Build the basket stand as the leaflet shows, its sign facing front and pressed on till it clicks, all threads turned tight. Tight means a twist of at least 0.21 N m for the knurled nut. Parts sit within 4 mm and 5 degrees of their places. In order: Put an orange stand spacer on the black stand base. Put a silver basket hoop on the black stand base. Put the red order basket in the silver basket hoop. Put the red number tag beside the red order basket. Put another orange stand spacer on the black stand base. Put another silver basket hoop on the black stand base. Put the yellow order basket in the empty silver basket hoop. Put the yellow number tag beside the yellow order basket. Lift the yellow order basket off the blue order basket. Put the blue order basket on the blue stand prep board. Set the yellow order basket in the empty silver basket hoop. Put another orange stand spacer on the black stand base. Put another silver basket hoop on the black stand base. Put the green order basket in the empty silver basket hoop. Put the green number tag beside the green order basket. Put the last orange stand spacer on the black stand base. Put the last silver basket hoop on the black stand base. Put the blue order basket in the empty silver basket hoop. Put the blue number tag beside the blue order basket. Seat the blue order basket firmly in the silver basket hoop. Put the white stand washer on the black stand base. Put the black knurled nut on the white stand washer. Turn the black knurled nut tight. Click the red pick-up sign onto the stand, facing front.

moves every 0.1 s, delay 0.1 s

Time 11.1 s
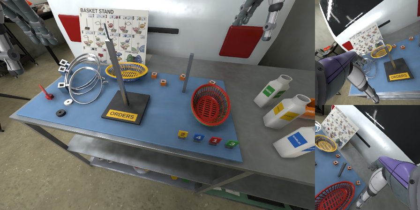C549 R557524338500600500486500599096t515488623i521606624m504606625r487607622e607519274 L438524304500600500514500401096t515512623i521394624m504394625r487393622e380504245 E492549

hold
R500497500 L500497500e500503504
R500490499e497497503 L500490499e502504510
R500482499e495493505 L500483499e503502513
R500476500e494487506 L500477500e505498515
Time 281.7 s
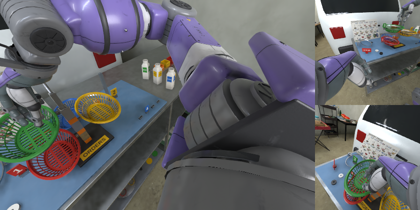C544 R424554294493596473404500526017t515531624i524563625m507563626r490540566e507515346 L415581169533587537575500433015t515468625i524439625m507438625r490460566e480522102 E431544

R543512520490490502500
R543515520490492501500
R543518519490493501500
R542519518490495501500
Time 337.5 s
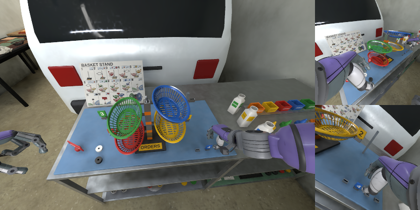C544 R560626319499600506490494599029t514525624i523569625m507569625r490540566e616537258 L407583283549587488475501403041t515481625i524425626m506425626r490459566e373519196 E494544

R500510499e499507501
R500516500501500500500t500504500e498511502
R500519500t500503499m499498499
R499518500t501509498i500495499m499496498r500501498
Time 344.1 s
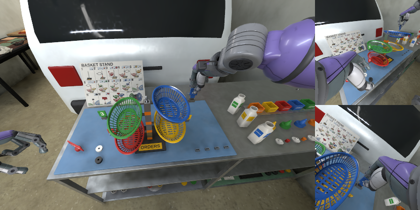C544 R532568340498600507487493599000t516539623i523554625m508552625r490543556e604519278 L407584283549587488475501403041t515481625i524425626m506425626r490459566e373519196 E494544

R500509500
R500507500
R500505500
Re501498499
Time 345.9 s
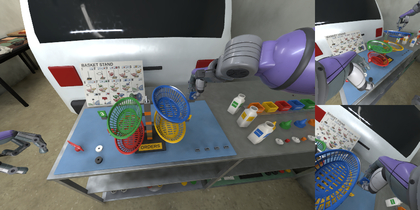C544 R532571340498600508486492599015t516531624i523561625m508562625r490542560e604521278 L407584283549587488475501403041t515481625i524425626m506425626r490459566e373519196 E494544

Rm499500500r500499504
Ri501501500
hold
hold
R500492500 L510497505501503502500t500494500i500507500m500506500
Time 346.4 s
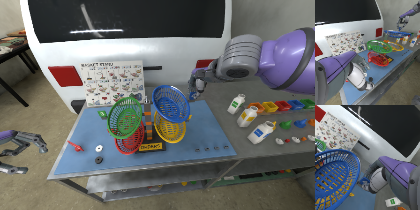C544 R532571340498600508486492599017t515531624i524563625m506563625r490540566e604521278 L407584283549587488475501403041t515481625i524425626m506425626r490459566e373519196 E494544

R501485498500499500500 L523493510501506504500
R505483494500497502500 L536490515502510506500t500494500i500508500
R511485489498496505500 L545487520502512507500t500495500i500505500m500506500
R518494482497492509500 L549485522503513508500t500494499i500505499m500503499
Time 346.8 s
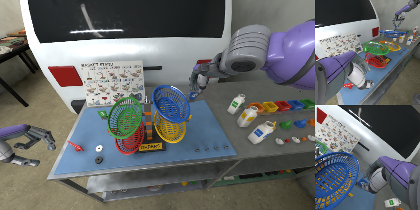C544 R533566339497600508484492598017t515531624i524563625m506563625r490540566e606519275 L416581286543589486467501406029t515475625i524432626m506431626r490459566e372521201 E494544

R524505476497489512500 L549485521503513508500t500498500i500502500m500502500
R528510472496489513500 L549485521503513508500t500499500m500501500
R529511472496489513500 L548485521503513507500i500499500
R529513471496490512500 L549486522503514507500e512526569
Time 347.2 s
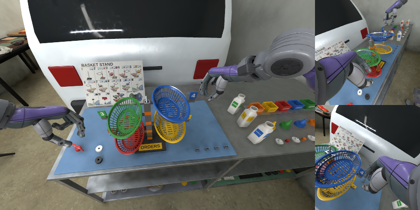C544 R541567329480598501472493596017t515531624i524563625m506563625r490540566e616526257 L437575296528594482449499414022t515472625i524436626m506434625r490459566e369532222 E494544

R531515470495492511500 L549486522503514508500
R533517470494494510500 L549485521503513508500
R534519469493495509500e504514457 L549486520503513508500
R535520467492496507500e500515459 L550486520503514508500e539497564
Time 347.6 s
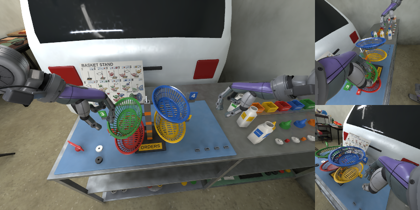C544 R554573316464593491461494592017t515531624i524563625m506563625r490540566e621532235 L458569305513598482432496426022t515472625i524435626m506435625r490459566e378542253 E494544

R535520467492497506500e498514463 L550486521503514508500
R529516474494498505500 L550485521503514508500
R521513481495498504500 L550487520503514508500
R511507490 L548487520504513508500
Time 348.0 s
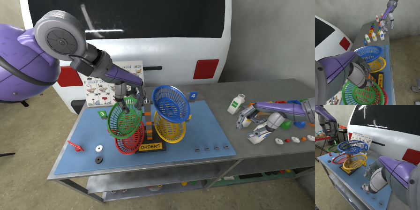C544 R568580302456588481458498591017t515531624i524563625m506563625r490540566e620538219 L479563314497599485419489442022t515472625i524435626m506435625r490459566e397538279 E494544

L546488519504513507500
L532501513503509505500
L514514506501504503500
L504512501501502501500
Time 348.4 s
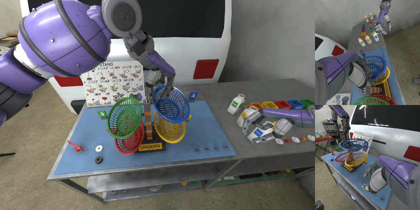C544 R570582299455586478456500590017t515531624i524563625m506563625r490540566e620538217 L497559322484598491412482456022t515472625i524435626m506435625r490459566e417533292 E494544

L500504500
hold
hold
L499504500
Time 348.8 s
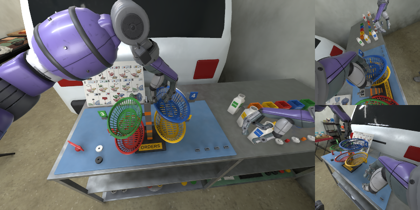C544 R571582299455587478456500590017t515531624i524563625m506563625r490540566e620538217 L498562322483598492411481458022t515472625i524435626m506435625r490459566e419534292 E494544

L498509499
L497515498
L497518498
L497518499
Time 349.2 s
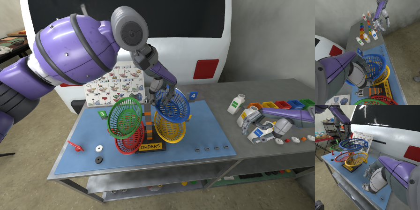C544 R571582299455586478456500590017t515531624i524563625m506563625r490540566e620538217 L497566322483598492411481458022t515472625i524435626m506435625r490459566e418536292 E494544

L498514499
L498510499
L499506499
L500503500
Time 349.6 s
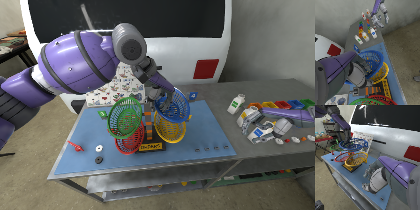C544 R571582299455586478456500590017t515531624i524563625m506563625r490540566e620538217 L496572322483598492411481458022t515472625i524435626m506435625r490459566e416540290 E494544

hold
hold
hold
Lt500494500i500506500m500505500
hold
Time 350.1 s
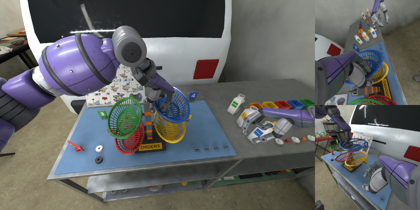C544 R571582299455586478457500590017t515531624i524563625m506563625r490540566e620538217 L496573322483598492411481458022t515472625i524435626m506435625r490459566e416541290 E494544

Lt500494500i500506500m500505500
Lt500494500i500506500m500506500
Lt500495500i500506500m500505500
Lt500495500i500507500m500506500
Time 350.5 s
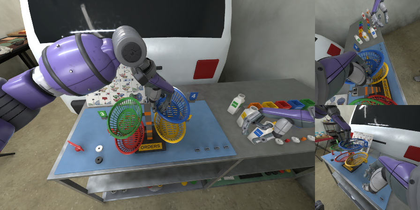C544 R571582299455586478457500590017t515531624i524563625m506563625r490540566e620538217 L496573322483598492411481458007t515464625i524442626m506442626r490459566e416541290 E494544

Lt500498499i499503499m500501499
Lt501489496i498506497m500504497r500500499
Lt502480492i497509496m500508495r500500497
Lt503475490i497512495m500510495
